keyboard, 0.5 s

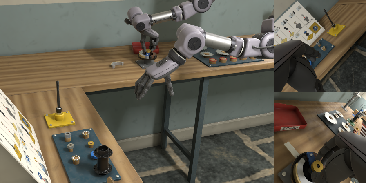R 87 658 1915, 0 100 0, 77 0 64, 24, tips 15 27 124, 22 67 126, 5 65 125, -11 40 66, -27 38 59. L 88 564 1188, 0 100 0, 99 0 13, 96, tips 15 12 123, 26 -105 124, 5 -106 125, -16 -106 122, -40 -102 103. Base. Camera 1524, 2 43 90, 100 -5 0

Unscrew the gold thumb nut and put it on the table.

R> d1 f1 k1 q55 x18 thumb 2 13 -4 index -1 -8 -2 middle 0 -7 -2 ring 0 0 -4 little 0 0 -4
